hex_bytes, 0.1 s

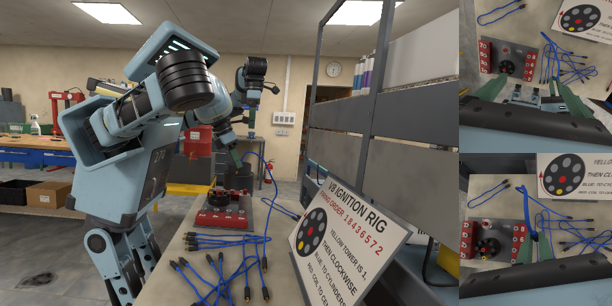R 39 164 776, 44 89 8, 21 -1 -98, 13. L 84 26 855, 0 100 0, -8 0 -100, 110. Base. Camera 455, 1 16 99, 100 -5 0

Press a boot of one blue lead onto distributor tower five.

7EC6F2879850868776FFF800800800800800800000800800800
